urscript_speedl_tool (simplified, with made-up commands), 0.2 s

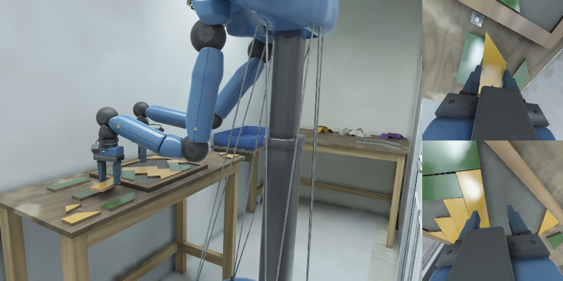R -311 341 1362, 0 100 0, -32 0 95, 62. L -356 342 1043, 0 100 0, 95 0 -31, 49. Base. Camera 388, 0 18 98, 100 -2 0

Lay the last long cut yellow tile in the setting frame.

right: speedl(in_tool([-0.144, 0.159, -0.008, 0.00, 0.01, -0.35]), a=5)
right: rq_move(86)
left: speedl(in_tool([0.216, -0.070, -0.011, -0.01, 0.02, -1.54]), a=5)
left: rq_move(148)
set_base([0.000, 0.000, 0.00])
